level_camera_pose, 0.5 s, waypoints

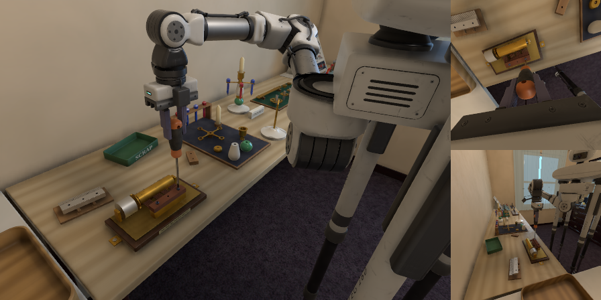R -106 308 561, 1 100 -2, 71 1 71, 31. Base. Camera 1348, 2 54 84, 100 -5 0
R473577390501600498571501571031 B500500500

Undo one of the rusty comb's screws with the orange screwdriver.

R474579390501600498570501571001
